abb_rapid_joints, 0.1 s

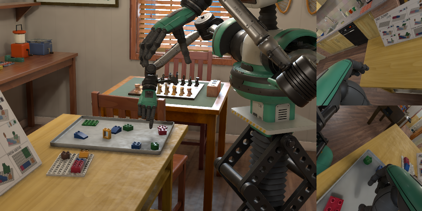R joints 32 101 -62 113 132 -43 -87, 314 -364 64, 2 -1 -100, 31 95 -1, 29, tips 15 17 124, 15 77 125, 6 44 74, -9 40 66, -21 39 60. L joints 85 62 -40 109 75 -104 36, 460 291 440, 0 0 -100, -100 0 0, 96, tips 15 12 123, 21 -106 124, 4 -106 125, -13 -107 122, -28 -104 102. Torso joints 328. Base. Camera 806 1404 637, -27 -93 -26, -96 28 2
T_ROB_R: MoveAbsJ [31.8,100.7,-61.9,112.9,131.6,-43.0,-86.6], vmax, fine, tool0;
T_ROB_R: g_MoveTo 28.6;
T_ROB_R: Set_thumb [15.2,16.8,124.2];
T_ROB_R: Set_index [15.3,77.1,125.1];
T_ROB_R: Set_middle [6.2,43.6,74.0];
T_ROB_R: Set_ring [-9.5,39.7,66.3];
T_ROB_R: Set_little [-21.4,38.9,59.7];
T_ROB_L: MoveAbsJ [85.4,62.4,-40.4,108.8,74.6,-104.0,36.1], vmax, fine, tool0;
T_ROB_L: g_MoveTo 96.0;
T_ROB_L: Set_thumb [15.1,12.0,123.1];
T_ROB_L: Set_index [21.1,-105.7,124.2];
T_ROB_L: Set_middle [4.0,-106.2,125.3];
T_ROB_L: Set_ring [-12.5,-106.9,121.5];
T_ROB_L: Set_little [-28.1,-104.4,102.2];
Set_torso [327.7];
Set_base [0.0,0.0,0.0];

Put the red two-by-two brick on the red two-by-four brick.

T_ROB_R: MoveAbsJ [32.3,105.0,-66.5,113.1,136.8,-47.4,-100.9], vmax, fine, tool0;
T_ROB_R: g_MoveTo 29.0;
T_ROB_R: Set_thumb [15.2,17.3,124.2];
T_ROB_R: Set_index [15.5,77.1,125.0];
T_ROB_R: Set_middle [6.1,43.5,73.9];
T_ROB_R: Set_ring [-9.5,39.7,66.4];
T_ROB_R: Set_little [-21.4,39.5,59.9];
Set_base [0.1,0.1,0.0];
